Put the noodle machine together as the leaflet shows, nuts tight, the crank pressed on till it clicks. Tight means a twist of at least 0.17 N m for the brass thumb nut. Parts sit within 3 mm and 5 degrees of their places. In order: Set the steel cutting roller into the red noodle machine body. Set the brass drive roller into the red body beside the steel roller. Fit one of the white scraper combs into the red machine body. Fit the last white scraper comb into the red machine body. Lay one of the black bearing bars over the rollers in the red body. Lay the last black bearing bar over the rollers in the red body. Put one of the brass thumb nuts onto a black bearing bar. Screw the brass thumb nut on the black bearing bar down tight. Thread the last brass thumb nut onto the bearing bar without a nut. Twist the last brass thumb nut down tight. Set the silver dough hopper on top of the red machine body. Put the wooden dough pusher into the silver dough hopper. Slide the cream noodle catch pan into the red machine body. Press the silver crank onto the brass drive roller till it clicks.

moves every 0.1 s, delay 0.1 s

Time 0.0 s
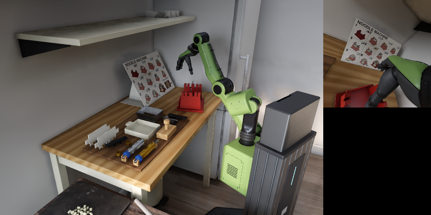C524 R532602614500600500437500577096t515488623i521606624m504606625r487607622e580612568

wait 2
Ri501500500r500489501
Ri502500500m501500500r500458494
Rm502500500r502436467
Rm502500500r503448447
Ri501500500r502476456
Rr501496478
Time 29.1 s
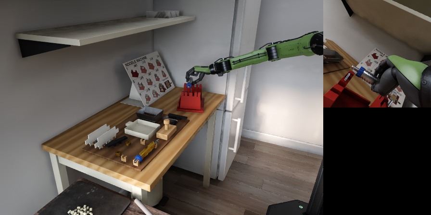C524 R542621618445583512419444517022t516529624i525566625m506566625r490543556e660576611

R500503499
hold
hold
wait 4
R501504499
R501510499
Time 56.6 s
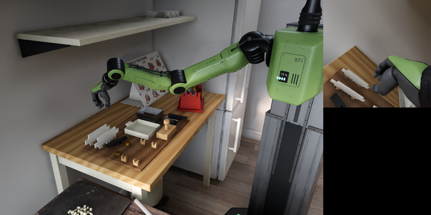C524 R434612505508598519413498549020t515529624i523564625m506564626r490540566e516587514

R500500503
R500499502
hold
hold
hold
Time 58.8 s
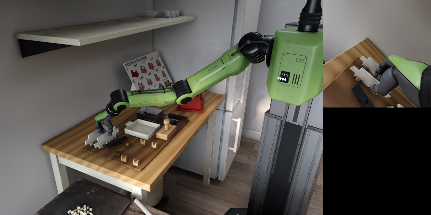C524 R436643501508598517412499547020t515529624i523564625m506564626r490540566e523598512

Rt500504500i500496500m500495500
Rt500505500i500495500
Ri500495500m500494500
Rt500504500i500494500m500494500
Rt499504500i500495500m500494500
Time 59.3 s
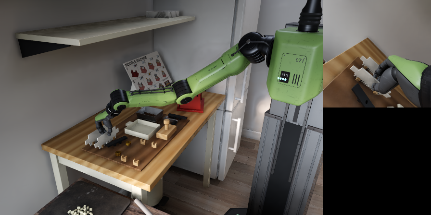C524 R436644501508598517412499547010t516534624i523560626m506558626r490540566e523598512

Rt499504500i500494500m500494500
Rt500504500i500494500m500495500
Rt500501500i500496500m500498499
Rt501510497i499496498m499495497r500500499
Rt502521491i498492495m499490494r500500497
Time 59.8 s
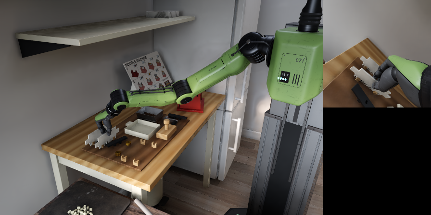C524 R436643501508598517412499547002t515536625i524553626m507553626r490540566e522597512

Rt504529486i497489493m499487492
Rt503526487i497488494r500500497
Rt503526488m498486492r500500497
Ri497487495
Rr500500497
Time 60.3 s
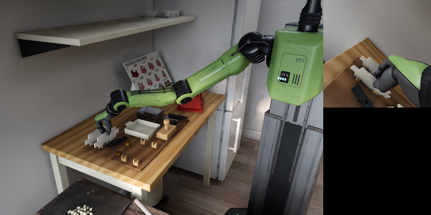C524 R436643501508598517412499547000t515539623i523553625m505552625r490540562e523598512

R500498500
R500492500r500501497
R500485499
R499480495501499500500
R497476489500496500500r500501498
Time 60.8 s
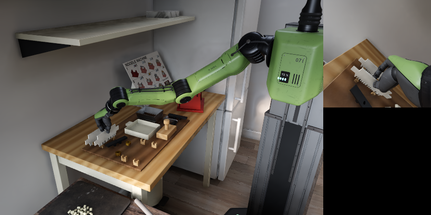C524 R436641501508598517412499547000t514539624i523552625m501552625r490541558e522597512

R492472477500491499500
R488469465499485498500
R485466458499481498500t503526488r500501499
R484463456499479499500
R486463457500480501500
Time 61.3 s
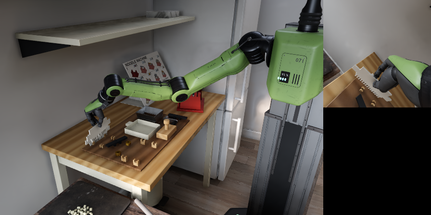C524 R430623485506598518403501524000t514539624i523553625m501551625r490542556e518592504

R488465461500481502500
R491472470500485502500
R494481479500490501500t502526488i497486493m503487492
R496490489
hold
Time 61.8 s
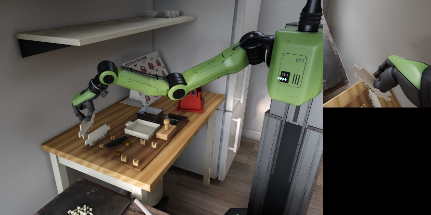C524 R425609469499598519400499497000t514539624i522553625m505551625r490543556e514584492

R500500500500500500500t501526488i499487494m499489494
Rm498490495
hold
hold
hold
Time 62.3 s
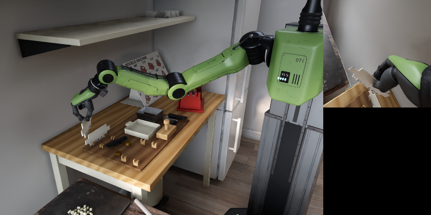C524 R425609469499598519400499497000t515539624i524551625m509552626r490543556e513583492

Ri496489495m496488493
hold
hold
Rm498486493
hold
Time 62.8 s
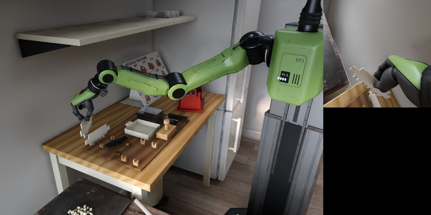C524 R425609469499598519400499497000t514539623i522552625m506552625r490543556e513583492

B495500500
B486500501
B475500502
B466500503
Rt503526488m496486492 B457500504
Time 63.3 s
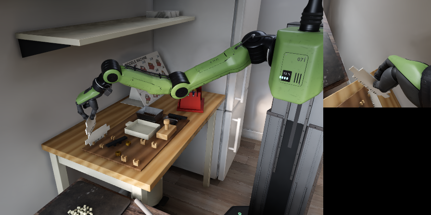C524 R429609474499598519400499497000t514539624i522552625m509552626r490543556e517583496

B449500505
B443499505
B438499505
B434499503
B431500501
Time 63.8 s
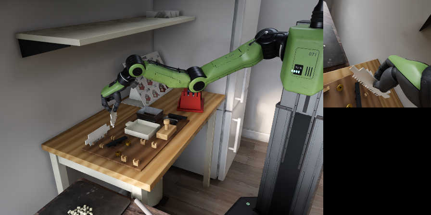C524 R450609492498598519400499496000t514539624i522552625m509552626r490543556e536583514

B430500502
B431500503
Rt503526488i499489495m496485491 B433500504
B437500503
B442500503
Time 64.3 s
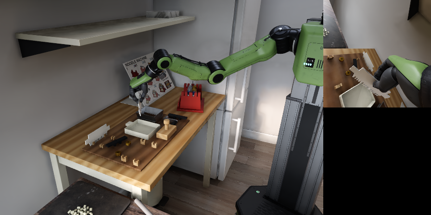C524 R473609516498598519400499495000t514539624i523552625m508552626r490543556e561583540

Ri497490496 B448500502
B456500502
B465500502
B475500502
B485500501
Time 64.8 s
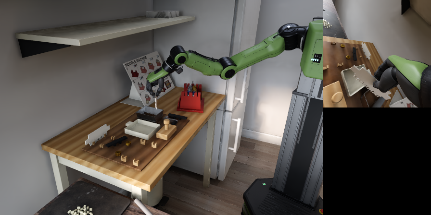C524 R492608534498598519400499494000t514539624i523552625m506552625r490543556e579583558

B493500499
B490500494
B479500486
B464501478
B452501472
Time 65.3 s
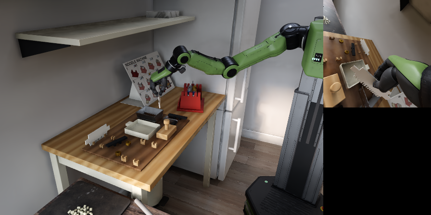C524 R496610543499598519400500496000t514539624i523552625m506552625r490543556e584583566

R503496504 B443501468
B440502466
R500499499 B440502466
B445501470
B453501475
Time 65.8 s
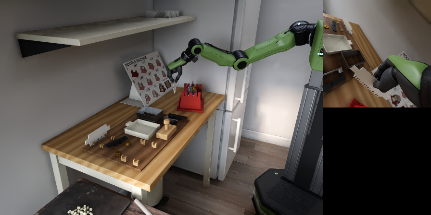C524 R517609587501598519400499508000t514539624i523552625m506552625r490543556e607583600

B464501478
B478500486
R498502497
hold
hold
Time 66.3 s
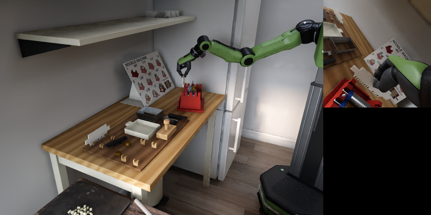C524 R530608610501598518401499514000t514539624i523552625m506552625r490543556e621583617

hold
hold
hold
R500500499
hold
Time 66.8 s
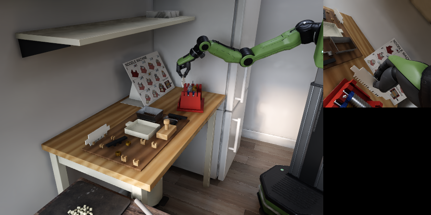C524 R530608609502598519401499514000t514539624i523552625m506552625r490543556e621583617

hold
hold
hold
hold
hold
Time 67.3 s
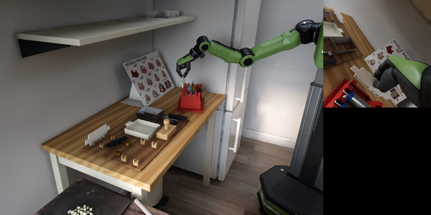C524 R530609609502598519401499514000t514539624i523552625m506552625r490543556e621583617

hold
R504499505502500502500
R507500511503501503500
R509501515504501504500
R511503515505501504500
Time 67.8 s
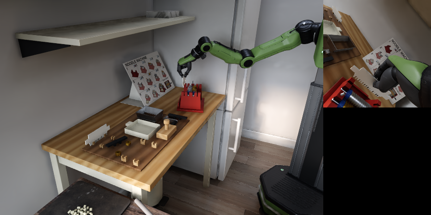C524 R532609612499598522401496514000t514539624i523552625m506552625r490543556e622586620

R511509512504500504500
R508513508503500503500
R504513504
R502510501
R501506500
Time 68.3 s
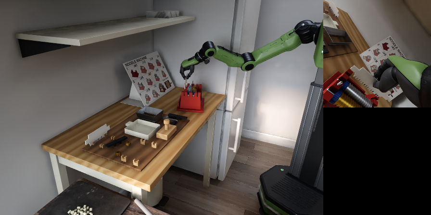C524 R535614617494596527402489514000t514539624i523552625m506552625r490543556e628592627

hold
hold
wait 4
R500505499
R500510500500499501500
R500513500
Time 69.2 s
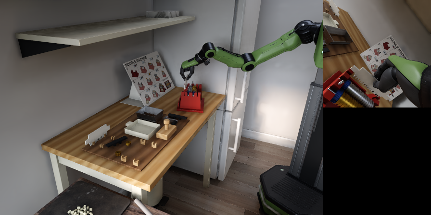C524 R535616617494596527402490514000t514539624i523552625m506552625r490543556e628593628

R500513500
R500513500
R500513500499500500500
R500512500
R500511500t504526488m498484490
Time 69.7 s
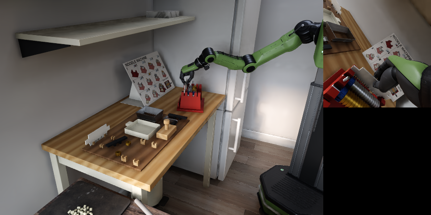C524 R535623617493596526402489514000t514539624i523552625m506552625r490543556e630596628

R501509500
R501507500
hold
R500501500
hold
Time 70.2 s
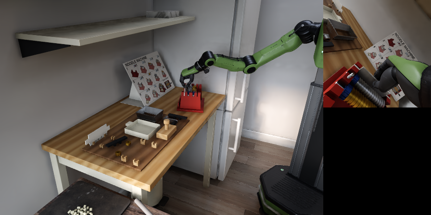C524 R535627618493596526402489513000t515539624i523552625m508552625r490543556e631597628

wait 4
R500501500
hold
R500501500500500500500
hold
hold
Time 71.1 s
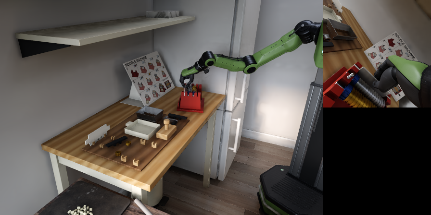C524 R535627618493596525402489513000t515539624i523552625m508552625r490543556e631597628

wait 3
Rt502514495i499495498m498491495
Rt501500500i500499500m500499500
Rt500499500i500502500m500501500
Rt500498500i500503500m500503500
R500501500t500497500i500504500m500504500
Rt500494500i500507500m500509499r500499502
Rt500495500m499507500r500499505
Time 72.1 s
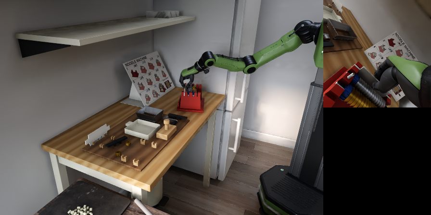C524 R535627617493596526401489513004t515536624i523555625m508555625r490543556e631597628

Rt500498500r500499506
Rr500499506
Rr500499505
R500495499i501500500r500499504
R501486497
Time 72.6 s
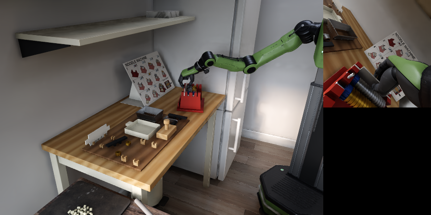C524 R535627617493596526401489513014t515532624i523561625m507562625r490541563e631597628

R502477496500501500500
R503471498499503500500
R507471509498509498500
R513476525497518496500
R517485536496524496500t500497500i500503500m500503500
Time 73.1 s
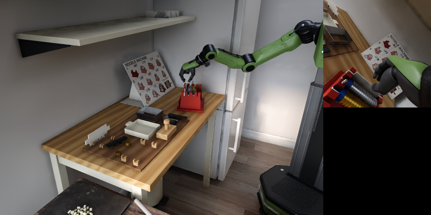C524 R537616618495597525402490520014t515532624i524561625m507562625r490540566e629594628

R518493539496526496500
R516499533497522497500
R511500523499516498500
R507500514500509499500
R504500506
